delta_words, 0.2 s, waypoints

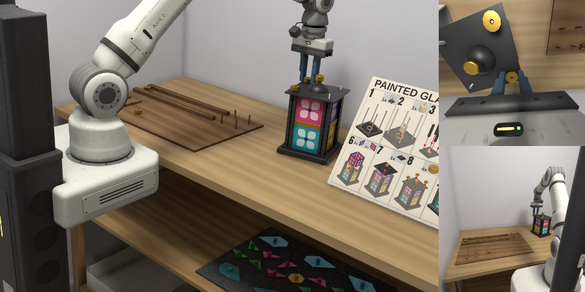R 283 423 1533, 0 100 0, -75 0 66, 26. Base. Camera 626, 2 39 92, 100 -6 0

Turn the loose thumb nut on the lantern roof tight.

R right 0 cw 3 open 6 B500500500
